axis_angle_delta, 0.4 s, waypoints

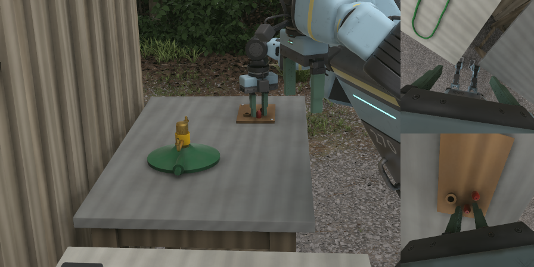R 157 -719 28, 0 1 -100, -100 -4 0, 26. L 360 64 323, 0 0 -100, 0 -100 0, 110. Base. Camera 854 1164 693, -24 -91 -34, -96 27 -4

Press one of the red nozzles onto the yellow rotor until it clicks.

right position: 0.0 0.0 -0.3; rotation: -0.75 -0.42 -0.51 0.1
left position: 0.0 0.0 0.0
base: 0.0 0.0 0.0
